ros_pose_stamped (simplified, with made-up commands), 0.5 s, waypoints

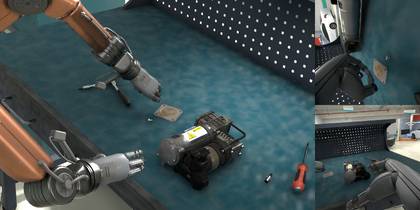R 503 -84 177, -4 86 -51, 97 15 18, 81, tips 13 -10 103, 18 89 104, 3 90 105, -11 90 102. L 547 345 68, 18 61 -77, -88 45 15, 2, tips 14 -26 90, 16 -45 92, 6 -37 59, -8 -35 52. Camera 592 -946 874, -1 84 -54, 99 8 9
right_pose: {position: {x: 0.5027, y: -0.0844, z: 0.1769}, orientation: {x: -0.531, y: -0.689, z: -0.375, w: 0.321}}
right_gripper: {position: 0.0806}
right_thumb: {thumb_x: 0.0125, thumb_y: -0.0103, thumb_z: 0.1033}
right_index: {index_x: 0.0178, index_y: 0.0890, index_z: 0.1043}
right_middle: {middle_x: 0.0033, middle_y: 0.0896, middle_z: 0.1053}
right_ring: {ring_x: -0.0106, ring_y: 0.0899, ring_z: 0.1022}
left_pose: {position: {x: 0.5471, y: 0.3449, z: 0.0681}, orientation: {x: -0.469, y: 0.816, z: 0.232, w: 0.244}}
left_gripper: {position: 0.0021}
left_thumb: {thumb_x: 0.0143, thumb_y: -0.0264, thumb_z: 0.0902}
left_index: {index_x: 0.0156, index_y: -0.0453, index_z: 0.0917}
left_middle: {middle_x: 0.0056, middle_y: -0.0368, middle_z: 0.0591}
left_ring: {ring_x: -0.0084, ring_y: -0.0347, ring_z: 0.0523}

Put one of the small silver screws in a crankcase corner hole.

right_pose: {position: {x: 0.5027, y: -0.0845, z: 0.1771}, orientation: {x: -0.531, y: -0.689, z: -0.375, w: 0.321}}
left_pose: {position: {x: 0.5706, y: 0.3258, z: 0.0745}, orientation: {x: -0.217, y: 0.882, z: 0.278, w: 0.311}}
left_gripper: {position: 0.0004}
left_thumb: {thumb_x: 0.0142, thumb_y: -0.0276, thumb_z: 0.0896}
left_index: {index_x: 0.0156, index_y: -0.0438, index_z: 0.0909}
left_middle: {middle_x: 0.0055, middle_y: -0.0368, middle_z: 0.0589}
left_ring: {ring_x: -0.0084, ring_y: -0.0347, ring_z: 0.0522}
